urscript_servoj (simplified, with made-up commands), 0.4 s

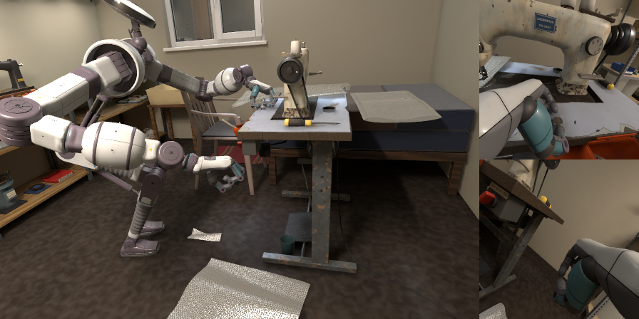R joints -31 64 46 115 37 -10 36, 557 -631 622, 42 -1 -91, 91 -3 42, 0, tips 24 44 133, 27 73 136, 8 54 93. L joints 92 32 -56 109 57 -56 63, 754 -114 767, -16 -65 -74, -96 27 -2, 19, tips 24 -31 134, 25 -86 135, 9 -54 93. Torso joints 215. Base. Camera 522 -1602 1132, 6 92 -39, 99 -10 -8
right: servoj([-0.5381, 1.1102, 0.8024, 2.0028, 0.6451, -0.1824, 0.6319])
right: rq_move(255)
right: set_thumb([0.024, 0.044, 0.133])
right: set_index([0.027, 0.073, 0.136])
right: set_middle([0.008, 0.054, 0.093])
left: servoj([1.6111, 0.5502, -0.9792, 1.9011, 0.9863, -0.9742, 1.0940])
left: rq_move(215)
left: set_thumb([0.024, -0.031, 0.134])
left: set_index([0.025, -0.086, 0.135])
left: set_middle([0.009, -0.054, 0.093])
set_torso([0.215])
set_base([0.000, 0.000, 0.0000])

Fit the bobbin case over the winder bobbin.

right: set_thumb([0.025, 0.045, 0.133])
right: set_middle([0.008, 0.055, 0.092])
left: servoj([1.6044, 0.5483, -0.9816, 1.8975, 0.9796, -0.9681, 1.0918])
left: rq_move(214)
left: set_middle([0.009, -0.054, 0.092])
set_base([0.000, 0.000, 0.0004])
